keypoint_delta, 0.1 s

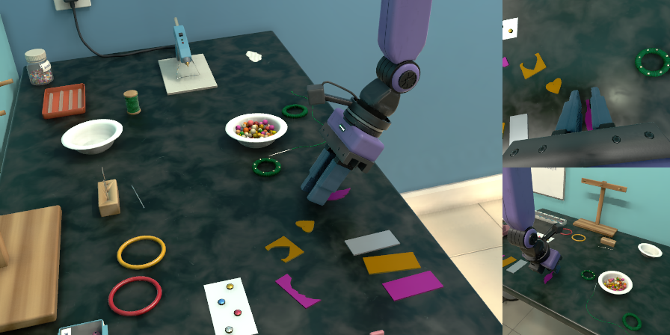R 66 542 758, -56 81 -16, -27 1 96, 19. Camera 563, -3 55 84, 100 6 0

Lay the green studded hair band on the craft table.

R496478505
